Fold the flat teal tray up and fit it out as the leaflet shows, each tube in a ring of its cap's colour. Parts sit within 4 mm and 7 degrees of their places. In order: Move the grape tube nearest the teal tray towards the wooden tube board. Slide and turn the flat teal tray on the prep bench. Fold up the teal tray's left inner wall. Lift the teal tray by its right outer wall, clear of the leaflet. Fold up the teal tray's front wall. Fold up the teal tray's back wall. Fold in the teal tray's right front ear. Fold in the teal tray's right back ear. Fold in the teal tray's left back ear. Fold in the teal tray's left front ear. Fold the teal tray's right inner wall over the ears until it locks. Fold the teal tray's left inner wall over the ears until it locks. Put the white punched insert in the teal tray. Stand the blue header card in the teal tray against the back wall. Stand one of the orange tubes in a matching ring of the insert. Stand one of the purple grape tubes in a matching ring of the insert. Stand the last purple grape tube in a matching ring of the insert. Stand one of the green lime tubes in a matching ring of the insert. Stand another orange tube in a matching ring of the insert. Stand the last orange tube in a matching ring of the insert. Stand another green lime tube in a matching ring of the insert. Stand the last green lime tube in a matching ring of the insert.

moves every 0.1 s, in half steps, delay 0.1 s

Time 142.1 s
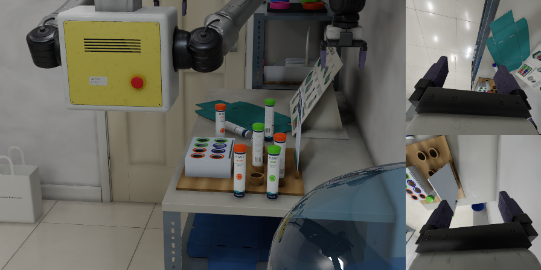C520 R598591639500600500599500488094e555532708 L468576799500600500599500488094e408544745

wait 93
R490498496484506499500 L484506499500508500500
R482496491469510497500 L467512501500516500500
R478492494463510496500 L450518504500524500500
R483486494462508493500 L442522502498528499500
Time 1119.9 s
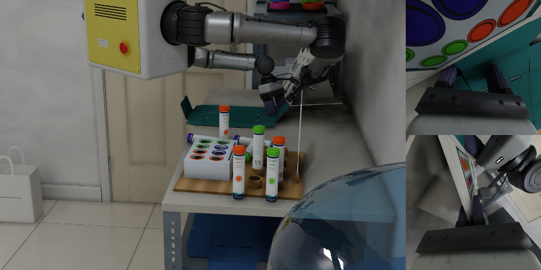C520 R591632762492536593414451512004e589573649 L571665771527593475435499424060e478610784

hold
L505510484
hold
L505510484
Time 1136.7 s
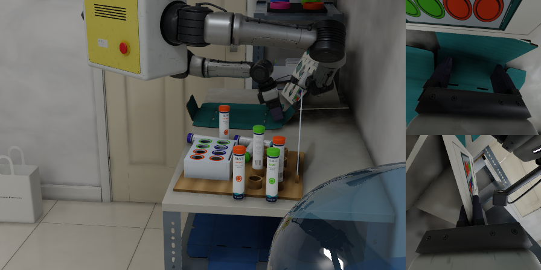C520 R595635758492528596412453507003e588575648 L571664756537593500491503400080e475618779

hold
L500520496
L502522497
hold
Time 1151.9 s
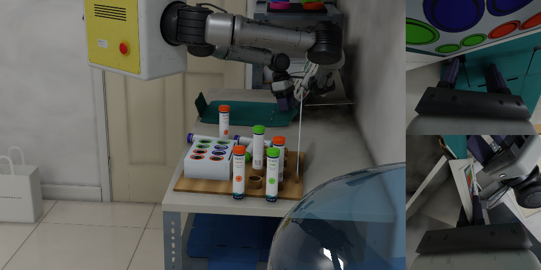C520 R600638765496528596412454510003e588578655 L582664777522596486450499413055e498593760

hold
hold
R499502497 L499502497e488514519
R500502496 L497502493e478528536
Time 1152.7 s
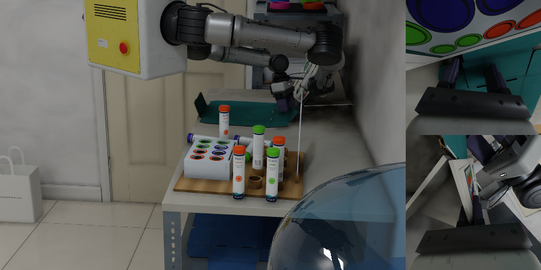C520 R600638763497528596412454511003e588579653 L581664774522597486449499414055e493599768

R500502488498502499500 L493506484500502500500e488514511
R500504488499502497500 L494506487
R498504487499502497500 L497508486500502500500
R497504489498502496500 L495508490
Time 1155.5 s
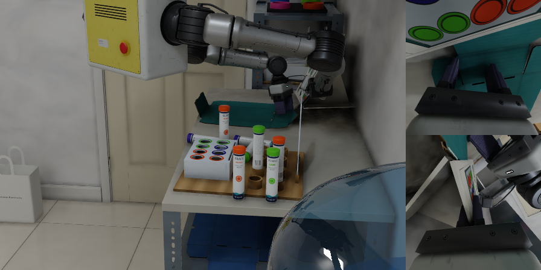C520 R600639759502528596412455515003e587581647 L579665770521597487448500415056e489603771

hold
hold
hold
hold
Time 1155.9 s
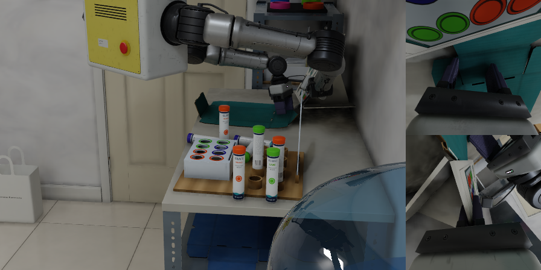C520 R600639759502528596412455515003e587581647 L579665770521597487448500415056e489603772

hold
hold
hold
hold
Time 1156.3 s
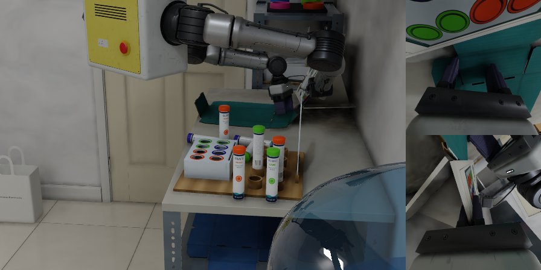C520 R600639759502528596412455515003e587581647 L579665770521597487448500415056e489603771

hold
hold
hold
L501518491
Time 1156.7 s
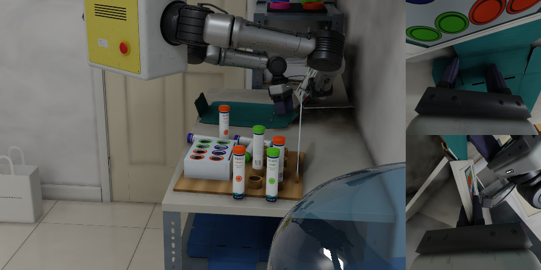C520 R600639759501528596412455514003e587581647 L579665770521597487448500415056e489603771

L501516491
L500514493
L500510496
L500508496
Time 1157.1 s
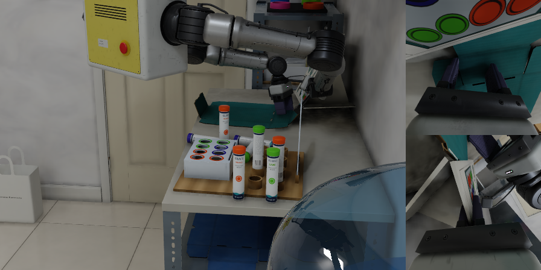C520 R600639759501528596412455514003e587581647 L579665769521597487447499415056e489603772

L501506498
L501504498
L502502501
R496502500
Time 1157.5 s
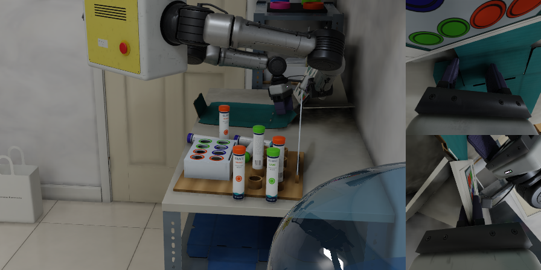C520 R599639759500528596412454514003e587581647 L579665769521597486447499415055e489603772

R496502500 L502500501
R496502500 L501498503
R494502499 L501494503
R493502500 L504492505500502500500
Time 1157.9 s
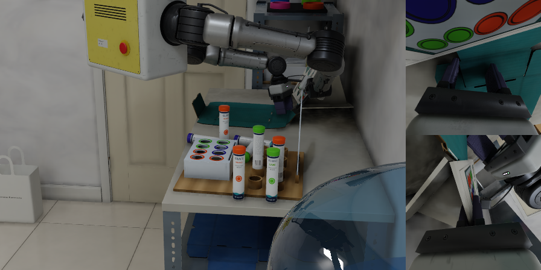C520 R598639759500528596412454513003e587582647 L579665770522597486448500415055e489603772

R494502501 L507494504
R494502501 L512496500500502500500
L513500498500504500500
R497500501 L511502497500504500500
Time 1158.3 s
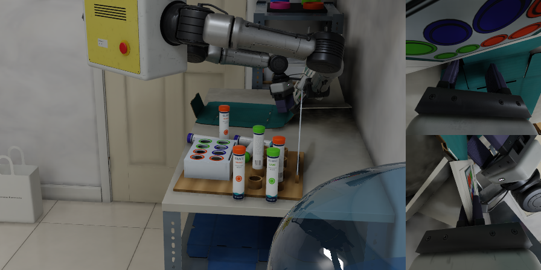C520 R597639759500528596412454513003e587582646 L581664770521597486446500416055e492600768

R497500501 L509504496
L505504496500502500500
L502504497
L500504496
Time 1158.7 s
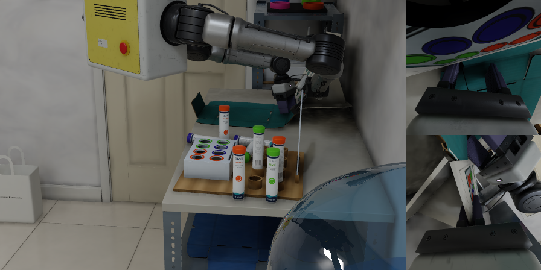C520 R597639759501528596412455514003e587583645 L582665770521597485445500417055e494599765

L500504496
L499504494
L500504493
L500506493
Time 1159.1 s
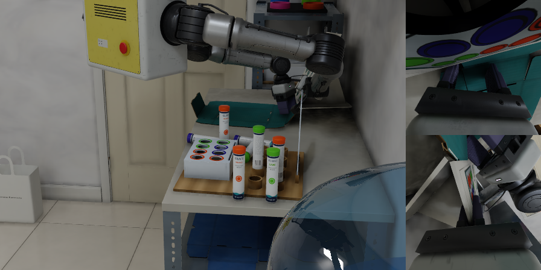C520 R597639759501528596412455514003e587583645 L582665769521597485445499417055e494599765

L499508494
L499508494
L499508494
hold
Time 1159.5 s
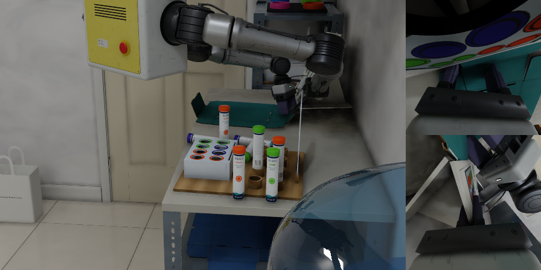C520 R597639759501528596412455515003e587583645 L582665769521597485445499417055e494599765

R494500501 L500508493
hold
hold
L499508494
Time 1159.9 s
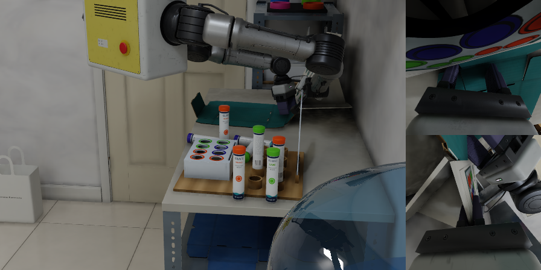C520 R597639759501528596412455515003e587583645 L582665769521597485445499417055e494599764

L500508493
hold
L500508493
hold
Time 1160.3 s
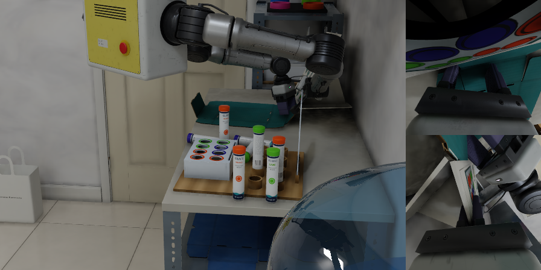C520 R597639759501528596412454514003e587583645 L582665768521597485445499417055e494600765

L500506493
hold
L501506491
hold
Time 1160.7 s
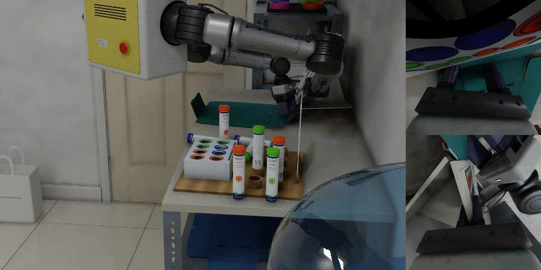C520 R597639759501528596412454514003e587583645 L582665768521597485445499416056e493600765

L499506490
hold
L499506490
L500506488
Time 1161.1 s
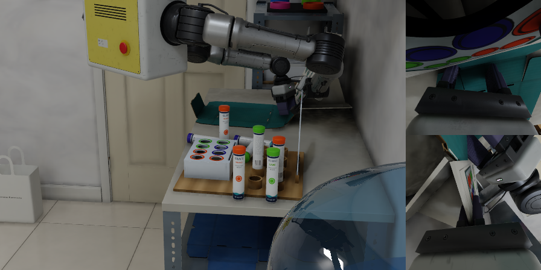C520 R597639759501528596412454514003e587583645 L581665768521597486446499416056e493601766

L500506488
L500506488
hold
L501506487
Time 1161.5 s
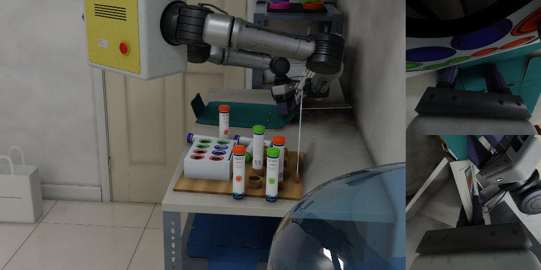C520 R597639759501528596412454514003e587583645 L581665767521597486446499416056e493601766

hold
L500506486
hold
hold
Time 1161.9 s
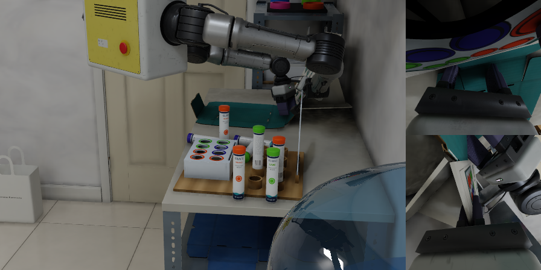C520 R597639758501527596412455514003e587583645 L581665767521597486446500416057e492601767

hold
L500506486
hold
hold
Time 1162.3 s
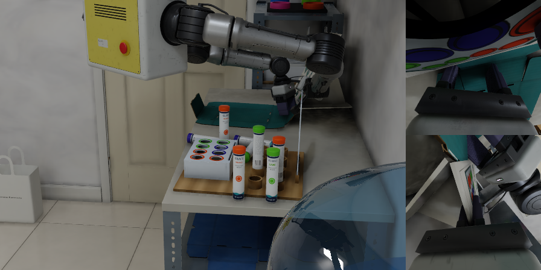C520 R597639758501527596412454513003e587583645 L581665767521597486446499416056e492601767

L501508487
hold
hold
hold
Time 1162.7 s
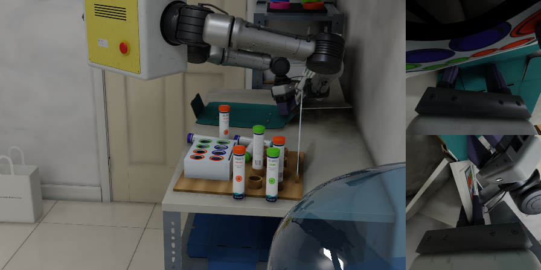C520 R597639758501527596412455513003e587583645 L581665767521597486446499416056e492601766

hold
R496500507
hold
hold
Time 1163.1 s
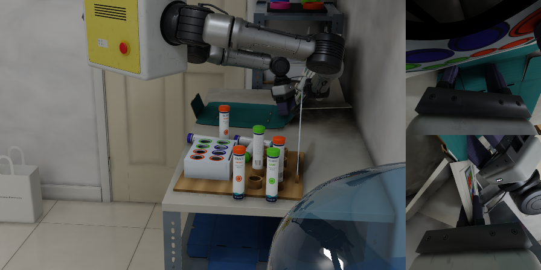C520 R597639758500527596412455513003e587583645 L581665767521597486446500416056e492601767

hold
hold
hold
hold
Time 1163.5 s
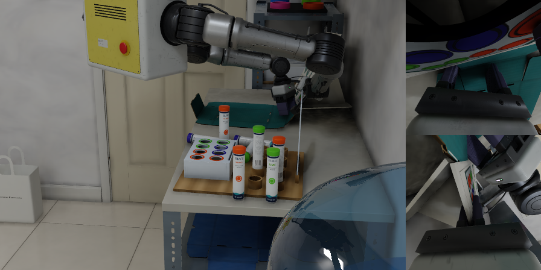C520 R597639758500527596412455513003e587583645 L581665767521597486446499416056e493601766

hold
hold
hold
hold
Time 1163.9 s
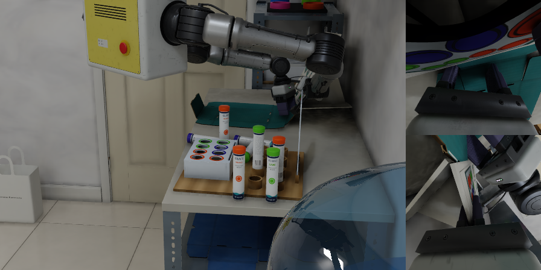C520 R597639759501527596412455513003e587583645 L581665767521597486446499416057e493601766

hold
L498508487
R499500506 L497506489
L496508488
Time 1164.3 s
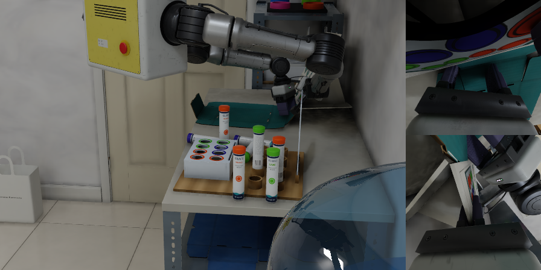C520 R597639758500527596412455513003e587583645 L581665767521597486446500416057e492602767

R501500506
L496508491
L497508489
R504502505 L496508491
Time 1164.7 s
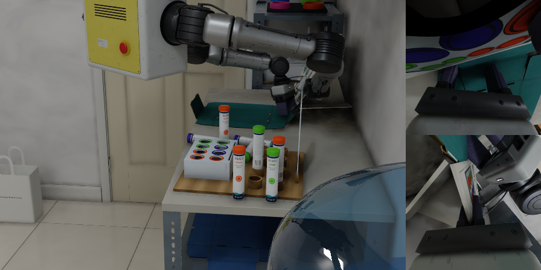C520 R596639759499527596412454512003e587582646 L581665767521597486445500416057e491602768

hold
L497508489
L497508489
R507502504
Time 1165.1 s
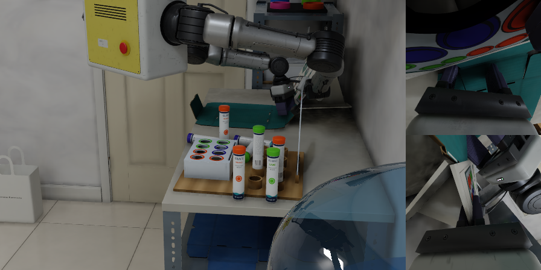C520 R596639758498527596412454511003e587582646 L580665766521597486445499416057e491603769

hold
L499508490
hold
L498508487
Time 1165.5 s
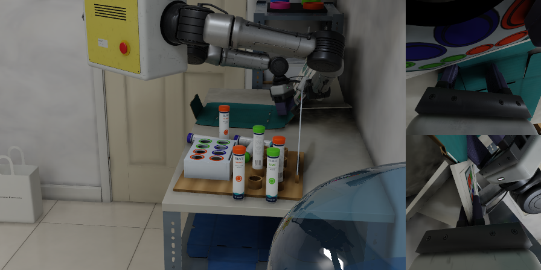C520 R596639759498526596412454511003e587582646 L580665767521597486445499416057e491603769

L500508486
hold
L500508486
hold
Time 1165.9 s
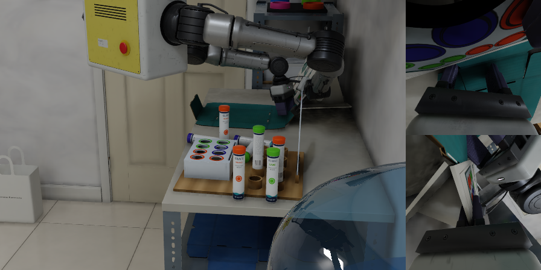C520 R596639759498526597412454511003e587582646 L580665766521597486445500416057e490603769

R507504504 L500508486
hold
L500508486
L498508485
